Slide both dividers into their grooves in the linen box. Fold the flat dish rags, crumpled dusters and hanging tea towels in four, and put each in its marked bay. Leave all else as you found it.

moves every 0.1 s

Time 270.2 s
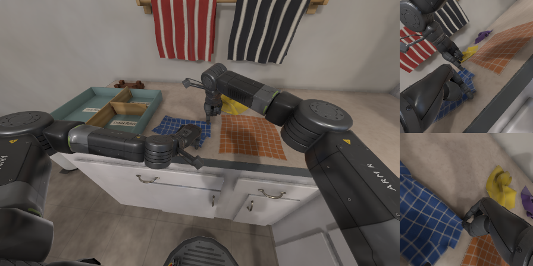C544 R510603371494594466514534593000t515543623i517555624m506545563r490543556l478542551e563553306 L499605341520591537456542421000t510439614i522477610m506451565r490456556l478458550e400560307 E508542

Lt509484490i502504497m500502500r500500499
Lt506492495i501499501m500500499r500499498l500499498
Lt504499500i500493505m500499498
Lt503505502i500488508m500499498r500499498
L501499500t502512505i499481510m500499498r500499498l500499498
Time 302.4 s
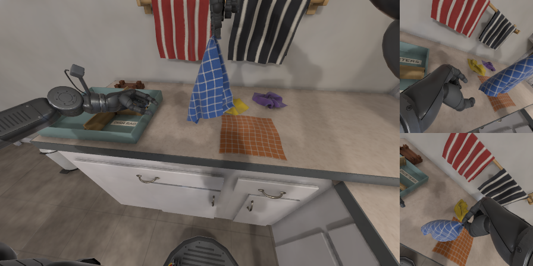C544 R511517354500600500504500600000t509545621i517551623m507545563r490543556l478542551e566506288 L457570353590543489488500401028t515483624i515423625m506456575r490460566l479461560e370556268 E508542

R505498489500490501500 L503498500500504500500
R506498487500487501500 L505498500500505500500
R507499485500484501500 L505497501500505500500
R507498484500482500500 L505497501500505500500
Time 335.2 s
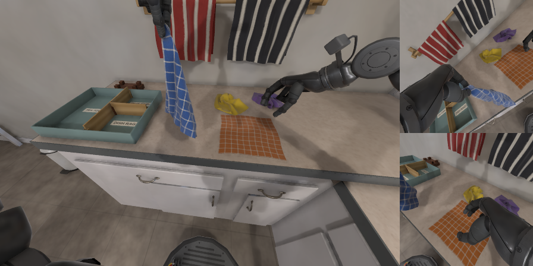C544 R559565344455589492481500598050t515514624i523579625m506579626r490540566l479539560e628542261 L481513342500600501478501402000t513459624i517447626m506455563r490457556l478458551e412506294 E508542

R497500500501501495500e497491502 L496499496500480500500
R497499501501502494500 L496500495500480500500
R497499501501502494500 L496500495500481500500
R497500501501501494500 L496500495500481500500e508487490
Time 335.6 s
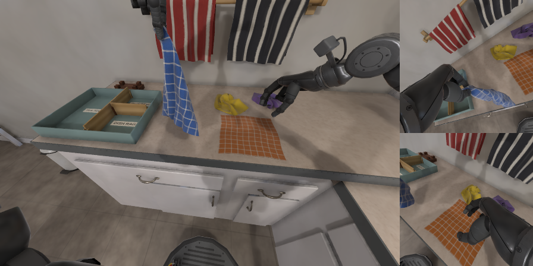C544 R558565345461592493483500599050t515514624i523579625m506579626r490540566l479539560e627539262 L480514340500600501505501400000t513459624i517447626m506455563r490457556l478458551e414503292 E508542

R496500501501501494500 L496500495500480500500e509483485
R496500502502501494500 L496500494500480501500e510484487
R496499502502501494500 L496500493500480501500e511488492
R496500502501501494500 L496500493500480500500e511488491
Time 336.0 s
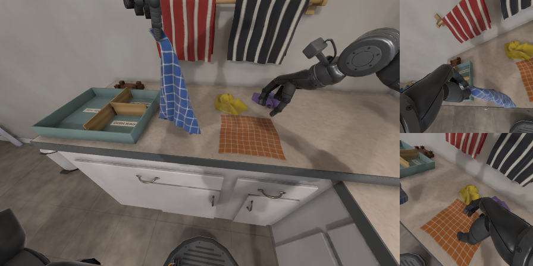C544 R557565346468595496484499599050t515514624i523579625m506579626r490540566l479539560e626537264 L479514339500600501531501405000t513459624i517447626m506455563r490457556l478458551e418497288 E508542

R495501502501501494500 L496501493500480500500e512486488
R495500503501501494500 L496501492500480500500e512487488
R495499503501501494500 L497501492500481500500e513489492
R495500503501501494500 L497501491500481500500e514489491
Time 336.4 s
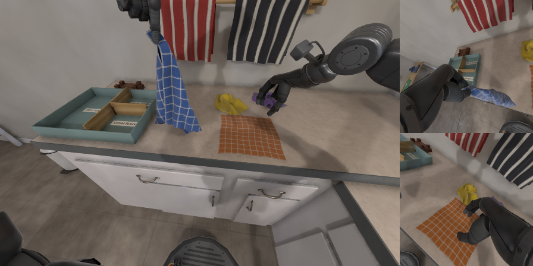C544 R556566347476597497485499599050t515514624i523579625m506579626r490540566l479539560e623535266 L478515336500600501555501416000t512459624i517447626m506455563r490457556l478458551e422493284 E508542

R495500502501501494500 L498500492500481500500e514488489
R494501502500500495500 L498500492500482500500e514490490
R495500502500500496500 L498500493500486500500e511492492
R496500501500500497500 L498501494500490500500e508494493
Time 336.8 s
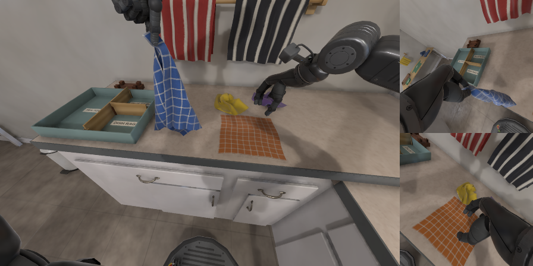C544 R555567348481598497486500599050t515514624i523579625m506579626r490540566l479539560e621533269 L477515334500600501570501429000t512459624i517448626m506455563r490457556l478458551e427489280 E508542

R497499500 L498500496500494500500e505496495
hold
hold
hold
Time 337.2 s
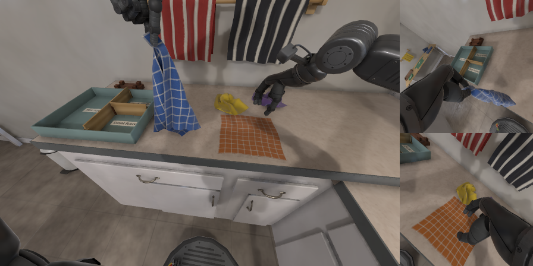C544 R554567348483598497486500599050t515514624i523579625m506579626r490540566l479539560e620532269 L477516333500600501574501433000t512459624i517448626m506455563r490457556l478458551e429488279 E508542

hold
hold
hold
hold
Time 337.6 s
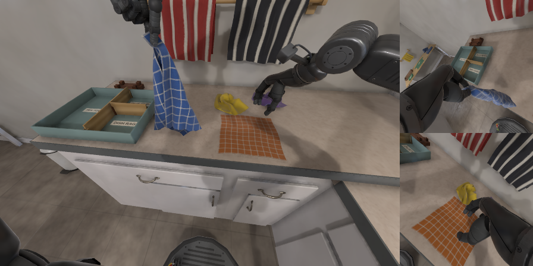C544 R554567348483598497486500599050t515514624i523579625m506579626r490540566l479539560e620532269 L477516333500600501574501433000t512459624i517448626m506455563r490457556l478458551e429488279 E508542

hold
hold
hold
hold
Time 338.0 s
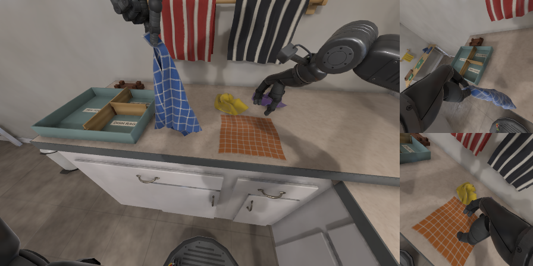C544 R554567348483598497486500599050t515514624i523579625m506579626r490540566l479539560e620532269 L477516333500600501574501433000t512459624i517448626m506455563r490457556l478458551e429488279 E508542

hold
hold
hold
hold
hold
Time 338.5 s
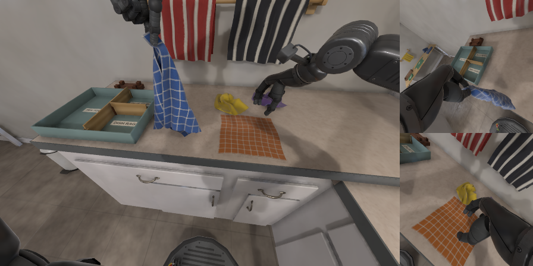C544 R554567348483598497486500599050t515514624i523579625m506579626r490540566l479539560e620532269 L477516333500600501574501433000t512459624i517448626m506455563r490457556l478458551e429488279 E508542

L498505493
L497512488
L497519486499500499500
L498522491
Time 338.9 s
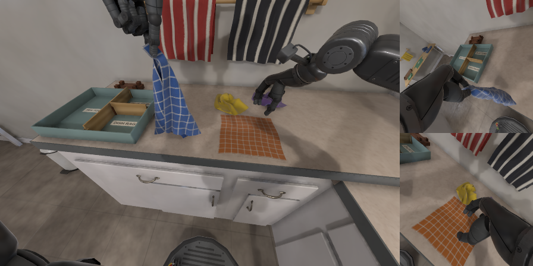C544 R554567348483598497486500599050t515514624i523579625m506579626r490540566l479539560e620532269 L477520330500600500574500433000t512459624i517448626m506455563r490457556l478458551e426488279 E508542

L500522507
L502521523
R500499500 L504521535e511508518
L505520539
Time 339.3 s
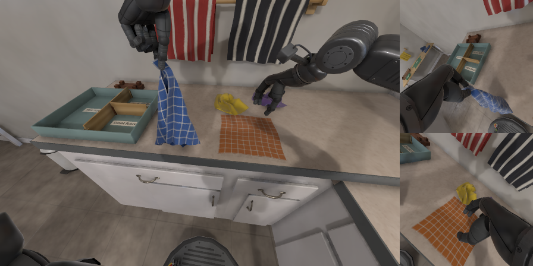C544 R554567348483598497486500599050t515514624i523579625m506579626r490540566l479539560e621532269 L478529338501600499574499433000t512459624i517448626m506455563r490457556l478458551e426491284 E508542

L505518539501501500500
L504517537501502500500
L503516536501504500500
L503516535500505500500
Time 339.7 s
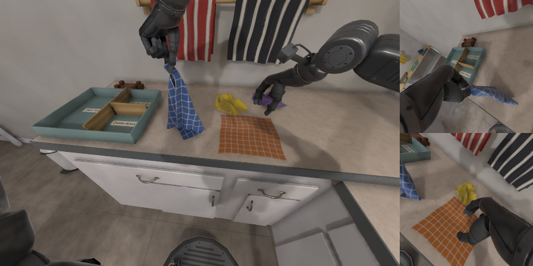C544 R554567348483598497486500599050t515514624i523579625m506579626r490540566l479539560e620532269 L480536353500600499572499430000t512459624i517448626m506455563r490457556l478458551e431496292 E508542

L503517534501505500500e509512516
L503519533501506500500e509512515
L503521532501506500500e507514515
L503523531501507499500e506516516
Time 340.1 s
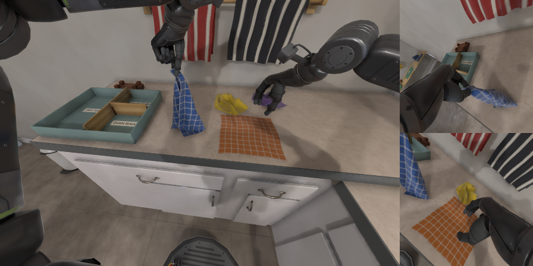C544 R554567348483598497486500599050t515514624i523579625m506579626r490540566l479539560e620532269 L481544366500600499566500425000t512459624i517448626m506455563r490457556l478458551e435501298 E508542

L502525530501507499500
L501527529501508500500
L501529528500509500500
L501530527500510500500
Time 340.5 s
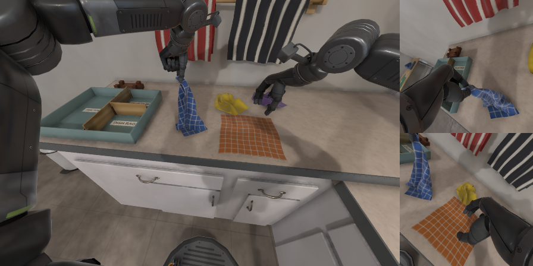C544 R554566348483598497486500599050t515514624i523579625m506579626r490540566l479539560e620532269 L482555378500600499557499418000t512459624i517448626m506455563r490457556l478458551e436508304 E508542

L500530526501510499500
L500530525501510499500
L500531524501510500500e502518512
L501531523501510500500
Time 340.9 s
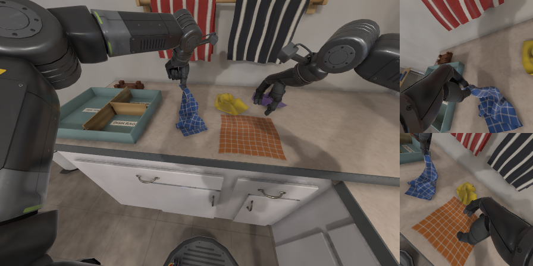C544 R554566348483598497486500599050t515514624i523579625m506579626r490540566l479539560e621532269 L483568388500600499546499411000t512459624i517448626m506455563r490457556l478458551e436516309 E508542

L501532522501510500500
L500533521500510499500
L499534521501511499500
L499534520501511499500
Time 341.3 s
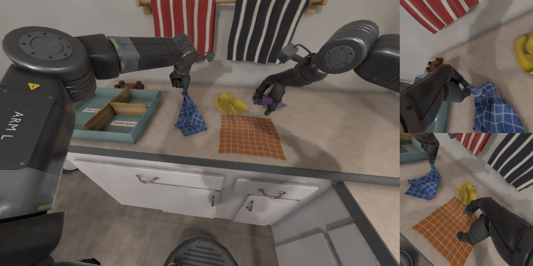C544 R554567348483598497486500599050t515514624i523579625m506579626r490540566l479539560e620532269 L483581397500600499533499405000t512459624i517448626m506455563r490457556l478458551e437524314 E508542

L500535519501511500500e503524510
L500535517500510500500e505522508
L501534515501509500500
L501532512501508500500
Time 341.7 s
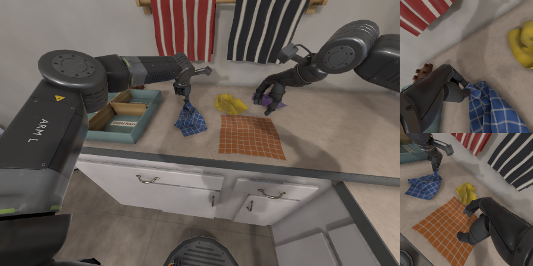C544 R554567348483598497486500599050t515514624i523579625m506579626r490540566l479539560e620532269 L483595403500600499520499402000t512459624i517448626m506455563r490457556l478458551e438533317 E508542

L501526509501507500500
L500519506500505499500
L500510503500503499500
hold
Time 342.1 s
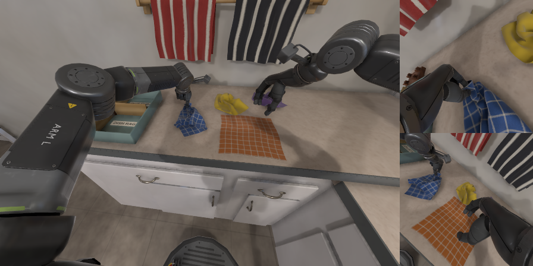C544 R554567348483598497486500599050t515514624i523579625m506579626r490540566l479539560e621532269 L484602406500600499514499401000t512459624i517448626m506455563r490457556l478458551e439539319 E508542

hold
hold
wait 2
L499499497 B501500500
L499499495 B503500500
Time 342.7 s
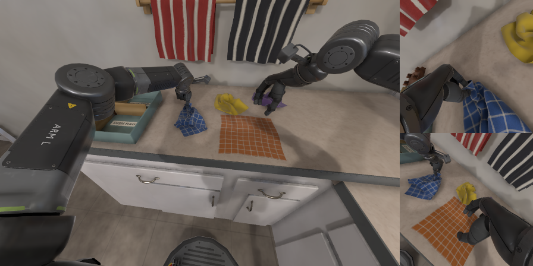C544 R554567348483598497486500599050t515514624i523579625m506579626r490540566l479539560e621532269 L484602406501600499514499401000t512459624i517448626m506455563r490457556l478458551e439539319 E508542

L499499493 B506500501
L499499492 B508500501
L499499490 B510500501
L499499487 B512500501
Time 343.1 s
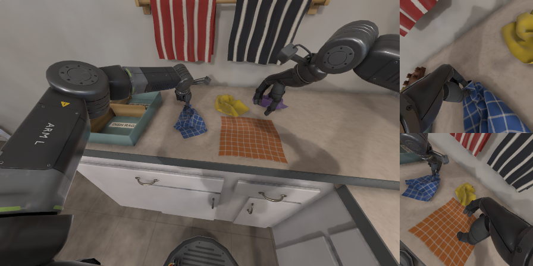C544 R554567348483598497486500599050t515514624i523579625m506579626r490540566l479539560e620532269 L484602403501600500514499401000t512459624i517448626m506455563r490457556l478458551e436538319 E508542

L498499485 B513500501
L499499483500501500500 B514500501
L499498482e491490496 B516500502
L499498482e493489496 B516500502
